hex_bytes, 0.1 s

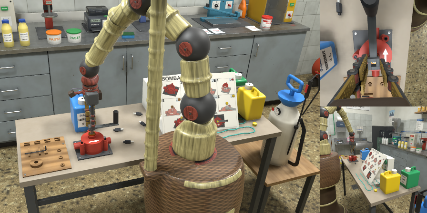R -259 880 1344, 0 100 -1, 38 0 -93, 27. Base. Camera 1012, 3 50 87, 100 -6 0

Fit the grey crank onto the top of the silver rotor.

800800820800800800DB1800800800
